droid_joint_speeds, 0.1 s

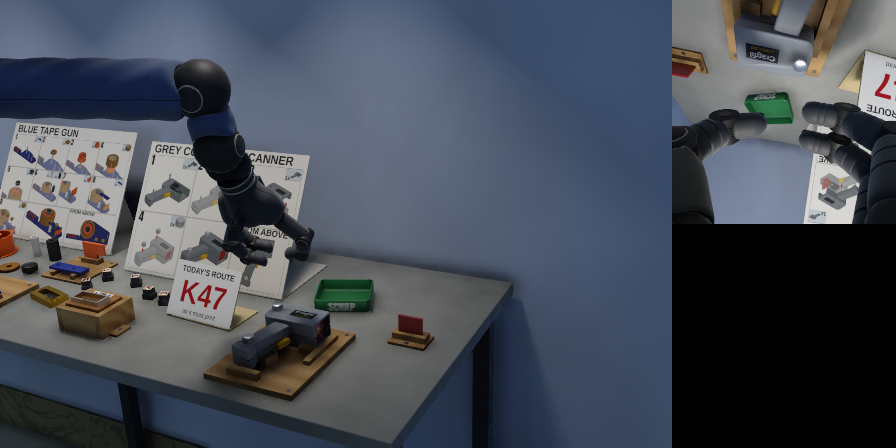R joints 98 -10 88 124 80 -20 97, 592 -683 988, 37 -32 -87, 53 84 -8, 31, tips 0 -28 159, 15 25 160, -15 26 160. Torso joints 634. Camera -708 -585 1520, 93 -14 -34, -17 -98 -5

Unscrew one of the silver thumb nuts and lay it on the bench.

[0.43, 0.26, 0.43, -0.65, -0.20, 1.24, -0.02, 0.80, 0.000, 0.000, 0.000, 0.000, 0.000, 0.000, 0.000, 0.000, 0.000, -0.002]
